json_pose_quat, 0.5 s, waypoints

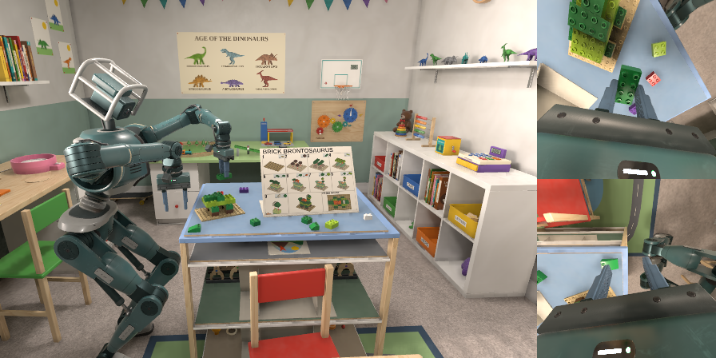R 326 -250 131, 0 -2 -100, -98 -22 0, 54. L 474 81 154, 0 0 -100, -56 83 0, 30. Base. Camera 606 -1339 584, 5 95 -31, 100 -5 0
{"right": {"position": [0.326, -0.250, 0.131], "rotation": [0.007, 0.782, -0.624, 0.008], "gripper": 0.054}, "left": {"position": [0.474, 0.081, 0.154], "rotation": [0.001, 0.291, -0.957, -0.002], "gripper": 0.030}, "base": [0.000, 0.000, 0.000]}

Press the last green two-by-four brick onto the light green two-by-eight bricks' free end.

{"right": {"position": [0.326, -0.249, 0.131], "rotation": [0.007, 0.782, -0.624, 0.007]}, "left": {"position": [0.505, -0.008, 0.120], "rotation": [-0.003, 0.200, -0.980, 0.000], "gripper": 0.000}}
